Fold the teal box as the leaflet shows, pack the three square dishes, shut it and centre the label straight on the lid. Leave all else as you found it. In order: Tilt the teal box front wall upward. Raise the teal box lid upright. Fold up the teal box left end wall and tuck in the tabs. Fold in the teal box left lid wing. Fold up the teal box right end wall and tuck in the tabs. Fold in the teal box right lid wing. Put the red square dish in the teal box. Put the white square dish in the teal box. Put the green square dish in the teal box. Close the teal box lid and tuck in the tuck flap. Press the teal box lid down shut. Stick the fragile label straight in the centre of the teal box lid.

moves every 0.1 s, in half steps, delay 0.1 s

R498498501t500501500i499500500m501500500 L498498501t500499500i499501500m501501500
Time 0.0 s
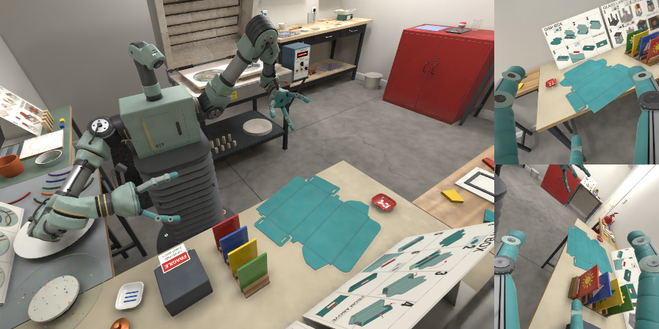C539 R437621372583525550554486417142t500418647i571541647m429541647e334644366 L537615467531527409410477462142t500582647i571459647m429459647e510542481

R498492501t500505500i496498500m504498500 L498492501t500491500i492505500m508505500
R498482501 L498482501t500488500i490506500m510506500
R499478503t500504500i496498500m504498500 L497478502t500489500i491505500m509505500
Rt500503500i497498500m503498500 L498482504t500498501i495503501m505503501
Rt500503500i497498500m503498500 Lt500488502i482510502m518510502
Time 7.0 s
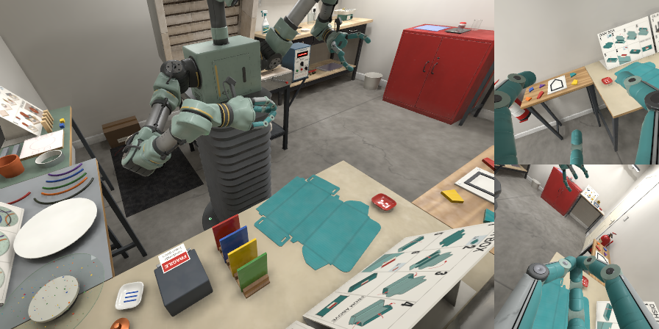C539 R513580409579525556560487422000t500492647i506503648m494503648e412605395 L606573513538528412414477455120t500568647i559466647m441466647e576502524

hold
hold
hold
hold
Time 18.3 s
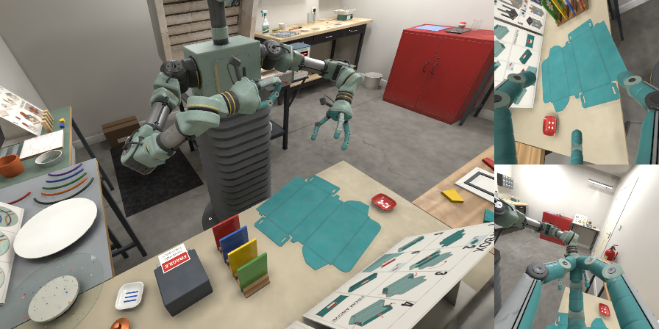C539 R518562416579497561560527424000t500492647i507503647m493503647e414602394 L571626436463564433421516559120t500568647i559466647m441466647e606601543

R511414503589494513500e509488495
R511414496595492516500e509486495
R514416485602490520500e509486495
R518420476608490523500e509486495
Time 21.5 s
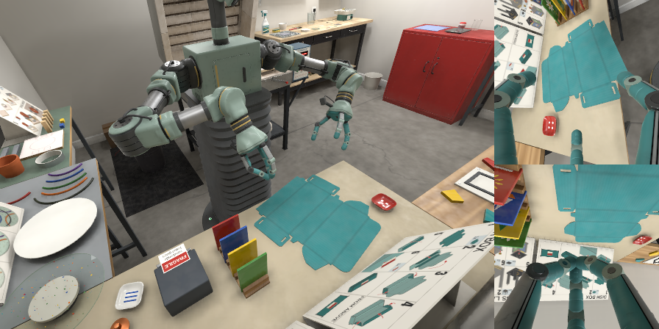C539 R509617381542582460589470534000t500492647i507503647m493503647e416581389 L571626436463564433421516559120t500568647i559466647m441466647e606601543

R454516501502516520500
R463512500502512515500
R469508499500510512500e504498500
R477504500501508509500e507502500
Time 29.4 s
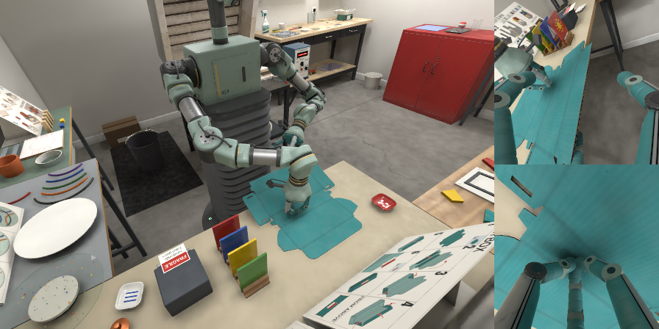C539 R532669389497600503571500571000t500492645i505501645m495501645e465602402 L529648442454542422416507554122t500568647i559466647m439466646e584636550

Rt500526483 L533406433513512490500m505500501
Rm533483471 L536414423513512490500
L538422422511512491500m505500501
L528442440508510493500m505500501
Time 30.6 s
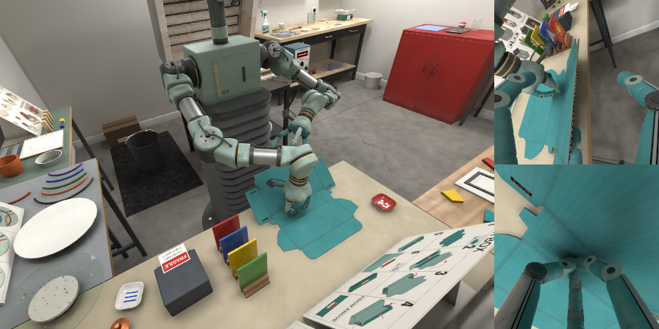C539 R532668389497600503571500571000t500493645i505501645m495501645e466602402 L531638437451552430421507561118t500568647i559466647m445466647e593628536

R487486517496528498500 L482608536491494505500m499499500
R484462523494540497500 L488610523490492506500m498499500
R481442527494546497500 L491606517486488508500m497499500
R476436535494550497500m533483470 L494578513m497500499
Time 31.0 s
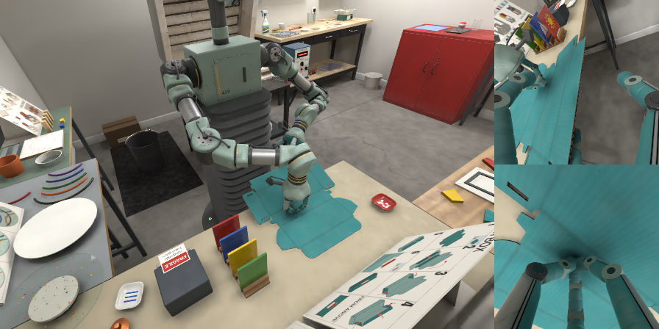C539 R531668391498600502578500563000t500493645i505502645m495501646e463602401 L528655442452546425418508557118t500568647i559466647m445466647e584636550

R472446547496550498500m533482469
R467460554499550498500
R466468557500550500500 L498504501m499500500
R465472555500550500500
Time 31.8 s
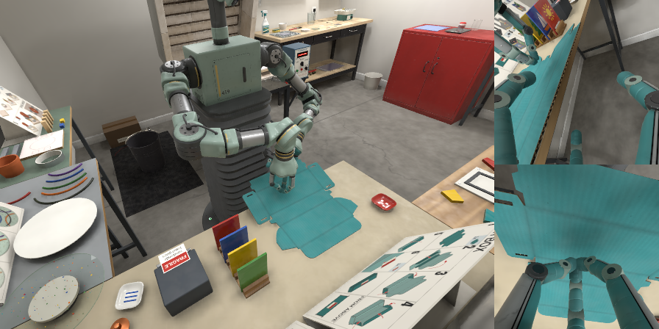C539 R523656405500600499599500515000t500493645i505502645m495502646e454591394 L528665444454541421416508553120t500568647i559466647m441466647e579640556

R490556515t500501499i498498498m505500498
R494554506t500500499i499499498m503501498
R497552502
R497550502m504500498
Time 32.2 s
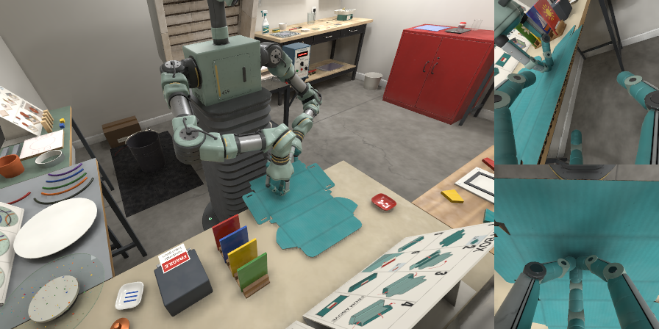C539 R521664408500600500600500500000t500491646i507503646m494503646e452596395 L528665444454541421416508553120t500568647i559466647m441466647e579640556

R497546502
R498534501i497498499
Rt500512495i485492491m515493491
R495528503501500502500t500522487i473485479m527486479 L499498498500500500500
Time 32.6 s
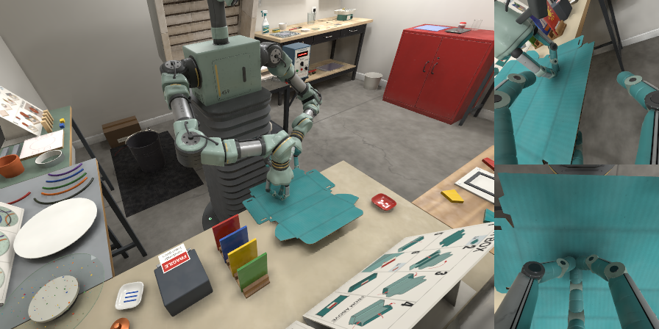C539 R521669408501600499600499500000t500490645i507502645m495502645e452600396 L528664444454541421416508553121t500568647i559466647m441466647e578640556

Rt500526483i468483472m532483471
Lm501500500
Rt500525484
Rm532483472 L498496501
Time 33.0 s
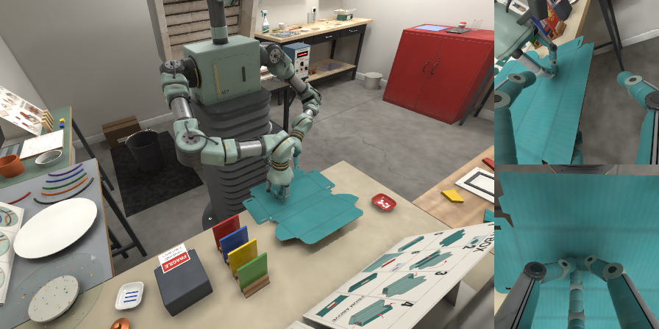C539 R521669408500600499600500500000t500493644i505501644m495502644e453600396 L528665444454541421415508553120t500568647i559466647m441466647e579640556

L499482505
Rm532482472 L501466509
Rt500525484i468483473 L502452508
L502444503
Ri468483472 L505444493504506491500
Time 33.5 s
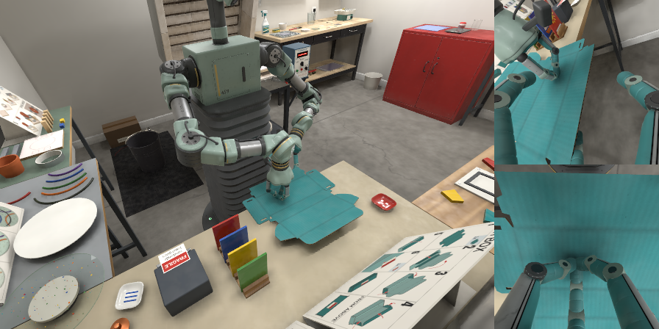C539 R521669408500600499600500500000t500493644i505502644m496502645e453600396 L528661445454541421415507553121t500568647i559466647m440467646e579639557

Rm532482471 L507446484509512483500m504497501
L513454474512518477500m506497501
L516462468514518473500m507497501
L518470464512518472500m508497501
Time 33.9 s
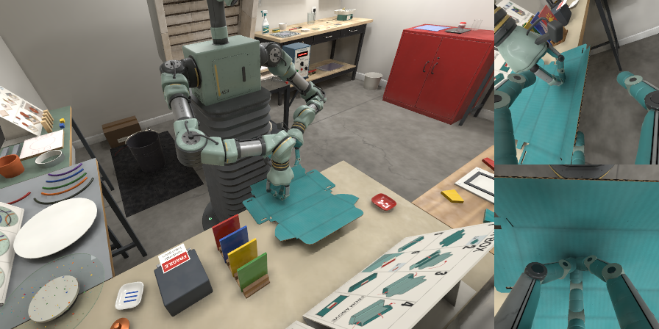C539 R521669408500600499600500500000t500493645i505501645m496502645e453600396 L528654444453545424418509557122t500568647i559466647m437468646e584636551

R493528504 L519474461510518473500m508496501
L515480470507514480500m509496501
L509488483m509495501
L500502516
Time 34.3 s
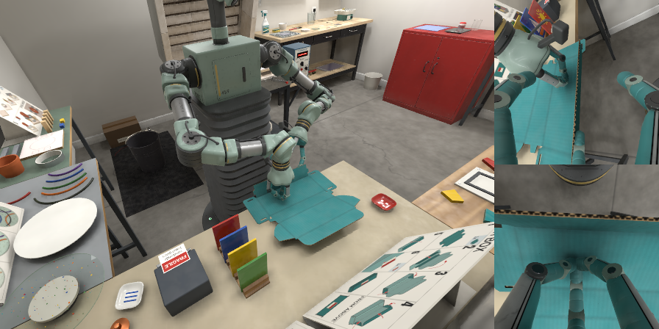C539 R522669407501600499600499500000t500494644i505502645m495502645e453600396 L531651439452555432425514564122t500568647i559466647m437470646e590631540

L499514547m509494501
L523520575m509493501
L550522591498502497500m507492500
L563530584496512493500m503492499
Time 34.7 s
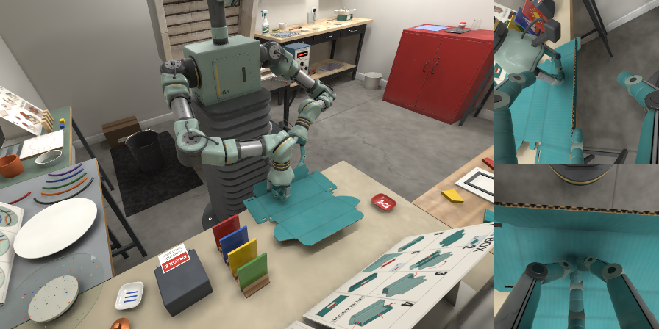C539 R522669407501600499600499500000t500494644i505502645m495502645e453600396 L532652443453557433426516566118t500568647i559466647m445468648e591629544

L557542571491522489500m500494499
L545552550488532484500m499495499
L535560537485538483500m495502500
L531562530484540481500m494505500
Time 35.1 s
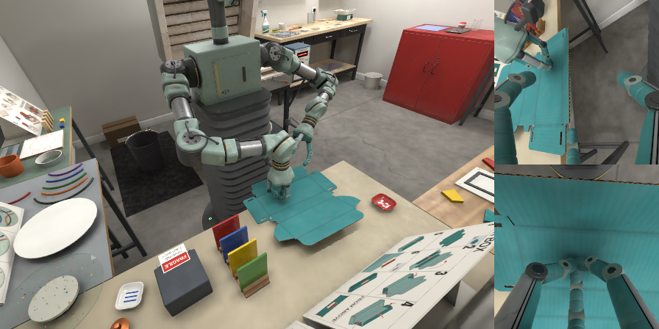C539 R522669407501600499600499500000t500494645i505502645m495502645e453600396 L540658455449557435433521571119t500568647i559466647m448460647e596617558

L534560522484540481500
L540544486488530486500m497503500
L547522450492518491500
L536490442
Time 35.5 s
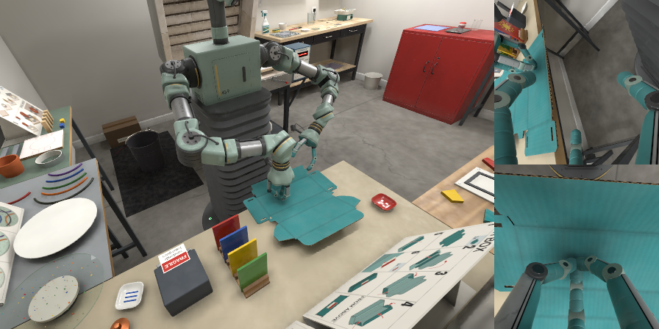C539 R522669407501600499600499500000t500494645i505502645m495502645e453600396 L546667459442557442451533581120t500568647i559466647m442466647e598615558

L520464458
L502446480
L492440491
L484438488
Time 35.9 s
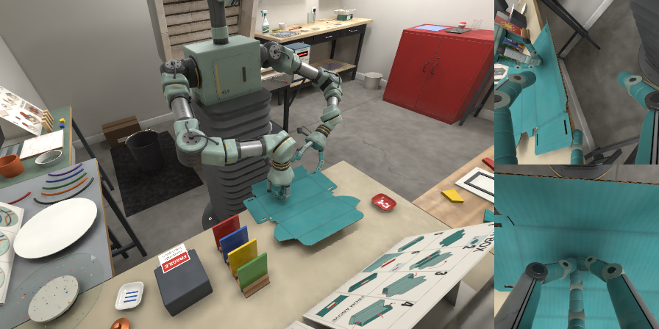C539 R522669407501600499600499500000t500494645i505502645m495502645e453600396 L550665452441557443454534582120t500568647i559466647m441467647e599616553

L479442487m501498500
L480458489m502497500
L489478493
L510504501m504497500
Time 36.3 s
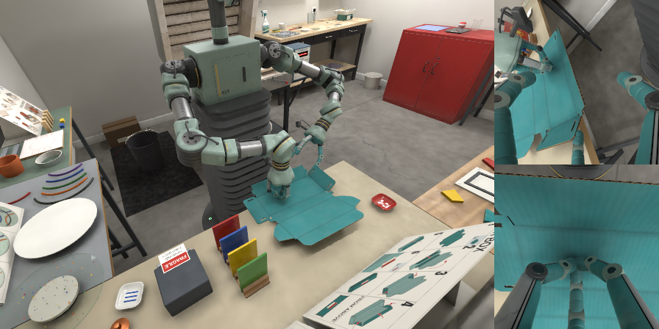C539 R522669407501600499600499500000t500494645i505502645m495502645e453600396 L548656450441557443454534582122t500568647i559466647m438467647e601613551

L529526506m505497500
L530528508m505497500
hold
L505508501
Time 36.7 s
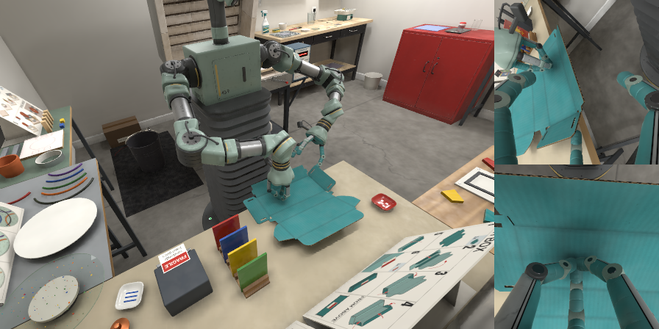C539 R522669407501600499600499500000t500494645i505502645m495502645e453600396 L551658451441557443454534582120t500568647i559466647m441465646e600613552

Lm502500500
Lm501501500
hold
Lm500501500
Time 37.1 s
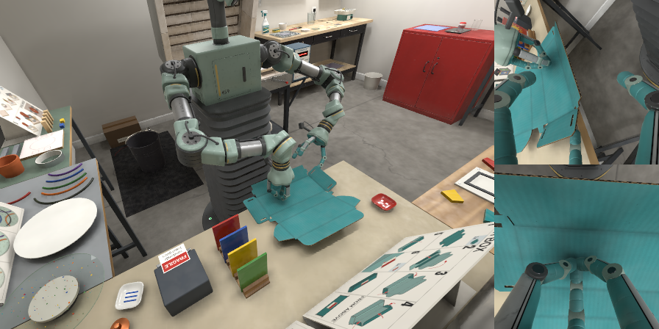C539 R522669407501600499600499500000t500494645i505502645m495502645e453600396 L552659451441557443454535582120t500568647i559466647m443465646e600613552

hold
Lm500501500
L498500497m499501500
hold
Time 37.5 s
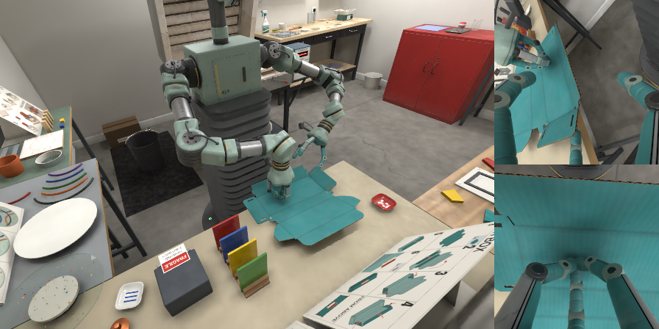C539 R522669407501600499600499500000t500494645i505502645m495502645e453600396 L552659451441557443454535582120t500568647i559466647m442465646e600613552

hold
hold
hold
L540492497
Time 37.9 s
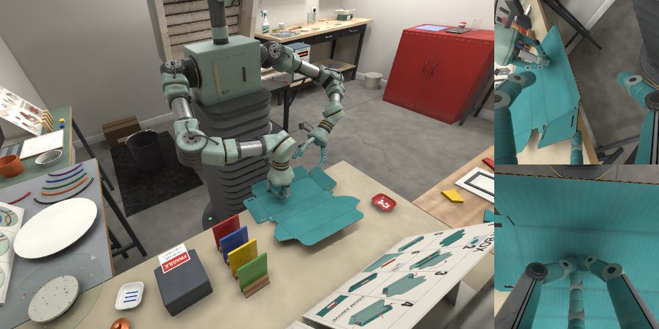C539 R522669407501600499600499500000t500494645i505502645m495502645e453600396 L552660451441557443454535582120t500568647i559466647m441466646e600613552

L579486489
L603476459501498502500
L597472425502496503500
L586468397503494505500
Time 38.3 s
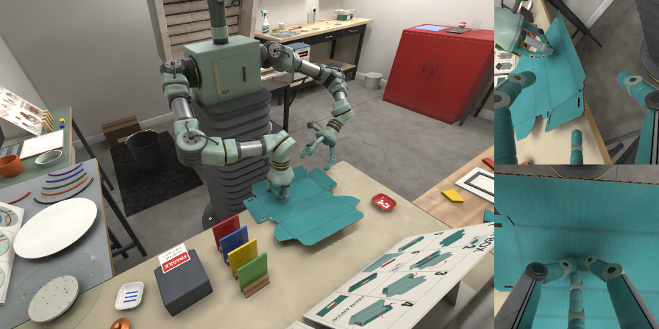C539 R522669407501600499600499500000t500494645i505502645m495502645e453600396 L563658448441557443454534582120t500568647i559466647m441466646e601611552

L578470383505494504500
L572474377504494502500
L566480374
L556488370503496501500
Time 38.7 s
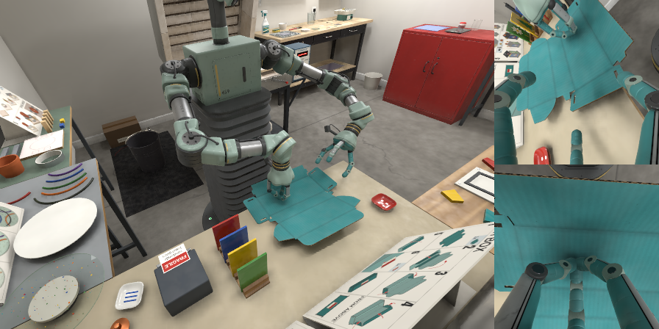C539 R522669407501600499600499500000t500494645i505502645m495502645e453600396 L574654433441557443451532581120t500568647i559466647m441466646e602614537

L549494365
L538500362
L530502360502496499500
L513506359503492501500
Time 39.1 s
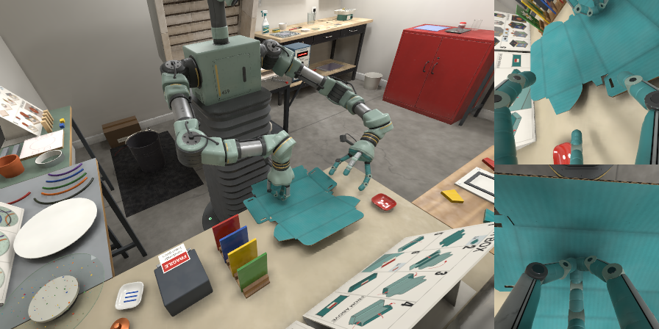C539 R522669407501600499600499500000t500494645i505502645m495502645e453600396 L583653410441557442450530581120t500568647i559466647m441466646e599615514

L494506362504488502500
L458506383
L424504410503492501500
L401502428
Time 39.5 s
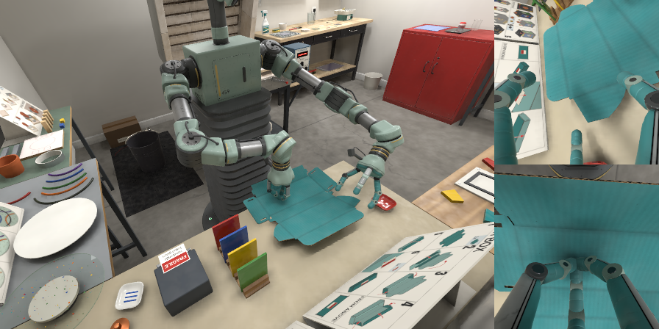C539 R522669407501600499600499500000t500494645i505502645m495502645e453600396 L582654390443557441446528579120t500568647i559466647m441466646e590612491

L393494444499498498500
L414470479492508491500
L439446515485520483500
L467434547478530478500
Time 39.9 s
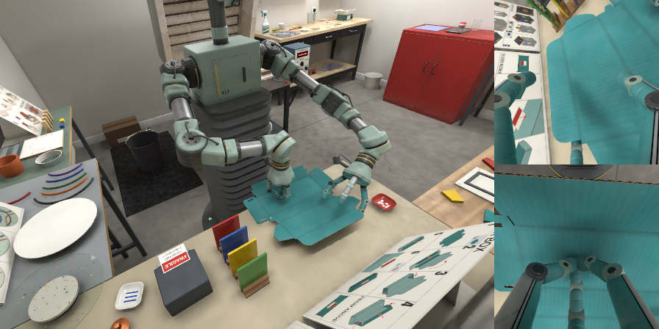C539 R522669407501600499600499500000t500494644i505502645m495502645e453600396 L567653382444557441447530579120t500568647i559466647m441466646e585614485

L479436563475536477500
L483446570474540476500
L484456572474542476500
L487468570473542477500m502501501
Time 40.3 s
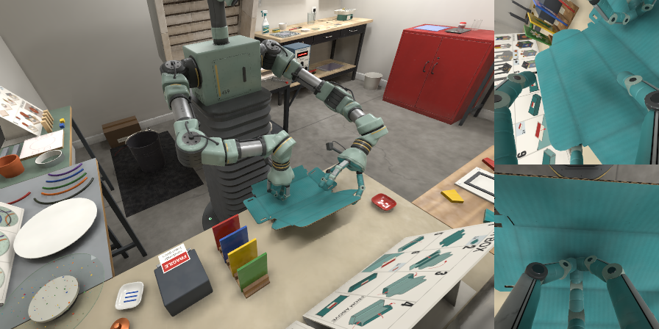C539 R522669407501600499600499500000t500494645i505502645m495502645e453600396 L564643391440557444467546582121t500568647i559466647m440466646e591613493

L490478571474544478500
L494486569472544479500
L497492567474544478500
L499496566472542479500m503502501
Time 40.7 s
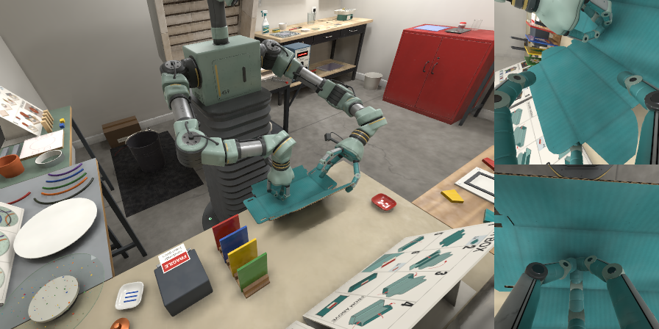C539 R522669407501600499600499500000t500494645i505502645m495502645e453600396 L563640402435557450492561579122t500568647i559466647m440465646e595613501

L501500562472542479500
L503506561470540480500
L506508559468540481500m504503501
L506512559468540481500
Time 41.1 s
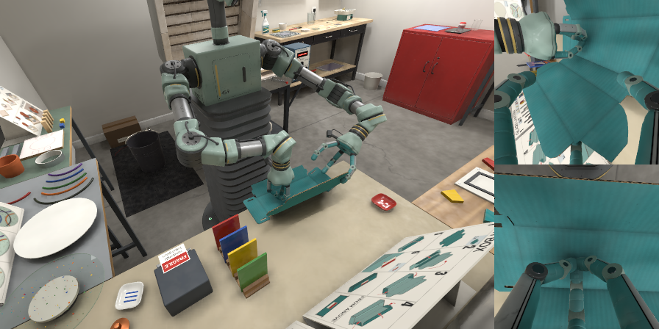C539 R522669407501600499600499500000t500494645i505502645m495502645e453600396 L563640411431557455513570570122t500568647i559466647m440464646e596615507

L508514558468540481500m504504501
L507520560467538480500m504504501
L509528564466536481500
L510534568465536479500m505504501
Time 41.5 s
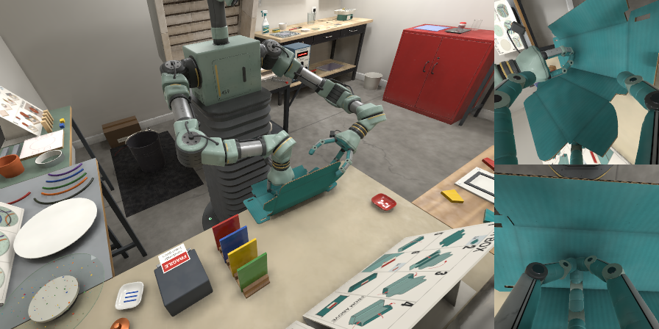C539 R522669407501600499600499500000t500494645i505502645m495502645e453600396 L564643421428557460536579549121t500568647i559466647m440465647e597617512

L509534564466534481500
L507526547473526486500
hold
Lm506504501
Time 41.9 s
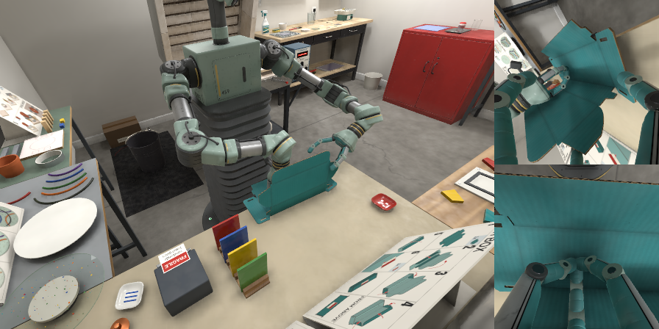C539 R522669407501600499600499500000t500494645i505502645m495502645e453600396 L566648430427557463550582528121t500568647i559466647m440466647e597620521

hold
hold
Lm506503501
L498502501
L498524504
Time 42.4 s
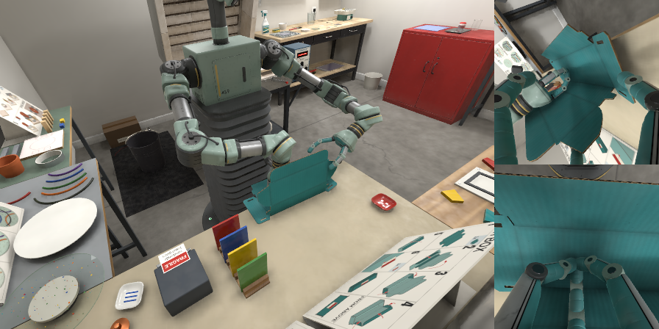C539 R522669407501600499600499500000t500494645i505502645m495502645e453600396 L566648431427557463551582525120t500568647i559466647m441466647e597621522

L497544506
L488544503
L479528496
L474502492
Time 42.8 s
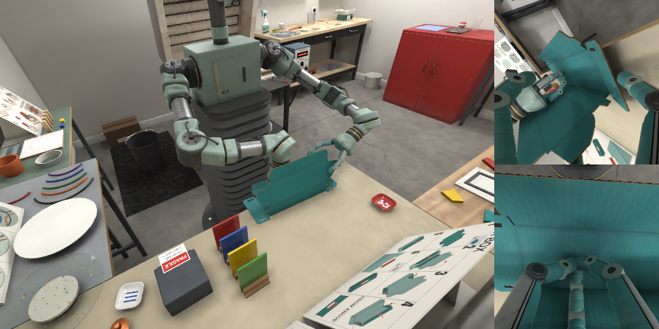C539 R522669407501600499600499500000t500494645i505502645m495502645e453600396 L566653431427557463551582526122t500568647i559466647m439465646e595623522

L473484490m508504502
L473472490m509503502
L472468488
L470466488
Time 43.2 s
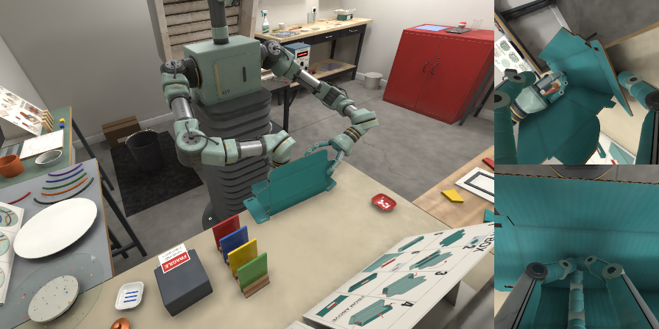C539 R522669408501600499600499500000t500494645i505502645m495502645e453600396 L563653430427557462551582526121t500569647i559466647m439470647e595624522

L469470486m508499501
L473476490m508498501
Lt500498500m508497501
hold
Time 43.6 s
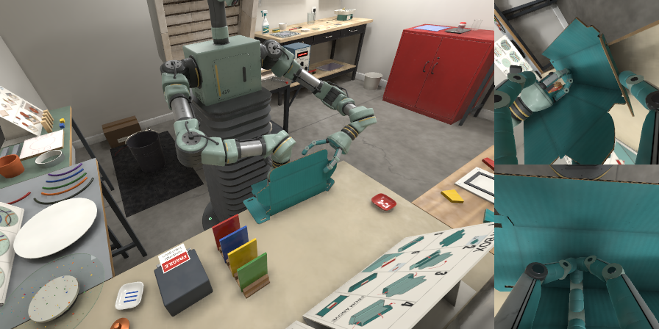C539 R522669408501600499600499500000t500494645i505502645m495502645e453600396 L560649428427558463551582527120t500570646i559466647m441471647e595623520

Lt500497500m508496500
Lm508495500
Lt500496501m508494500
Lm507493500
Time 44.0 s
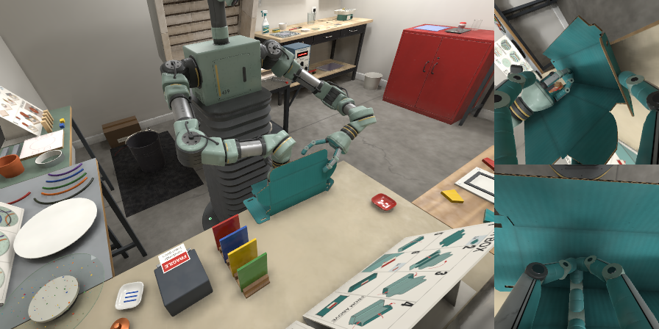C539 R522669408501600498600499500000t500494645i505502645m495502645e453600396 L559648428427558463551582527120t500569646i559466647m441469647e595622520

L494494497501500502500
L497496490509490504500m507495501
L501500481520480507500
L505502476529472511500m506497501
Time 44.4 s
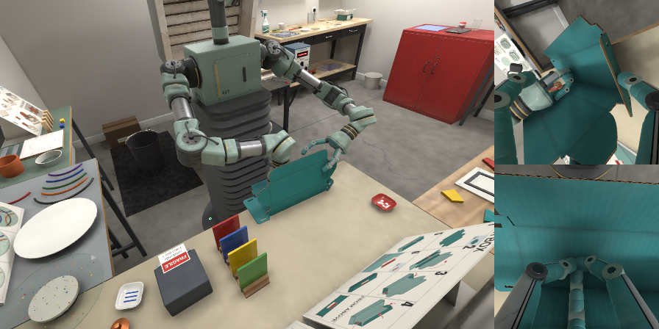C539 R522669408501600498600499500000t500494645i505502645m495502645e452600396 L559648428428558463550581530120t500568647i559466647m443464647e595622519

L507506473533468513500
L510508473535466512500m503499500
L511510475535466512500m498503500
L511508480533464513500m495504500
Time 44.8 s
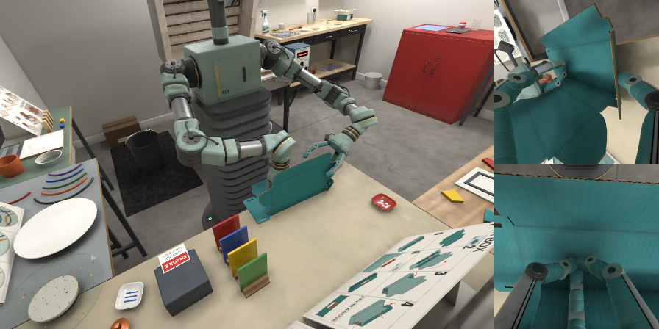C539 R522669408501600499600499500000t500494645i505502645m495502645e453600396 L561650424430560461538577551118t500567647i559466647m448461647e596620517

L513508486531462514500m494504500
L513508490530460515500
L513508495529458513500
L512508497529458513500
